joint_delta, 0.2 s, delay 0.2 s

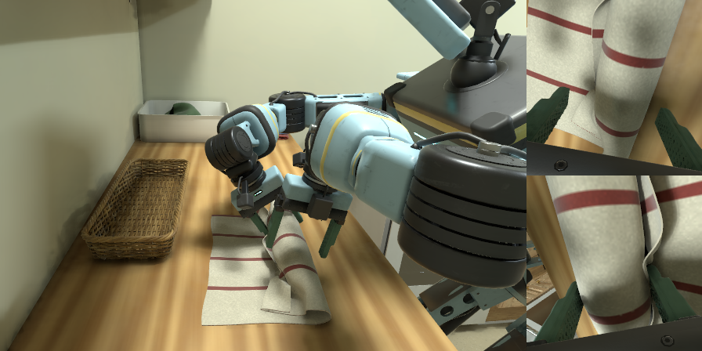R joints 118 18 -90 82 116 -103 -23, 448 -65 39, -57 0 -82, 82 -1 -57, 64. L joints 132 26 -95 120 82 -86 4, 447 65 72, 22 0 -97, -97 1 -22, 92. Torso joints 305. Base. Camera 596 616 429, -13 -92 -37, -99 12 5

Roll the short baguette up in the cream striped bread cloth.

R495472465419596455461495 L501475415612267479664490 B500500500
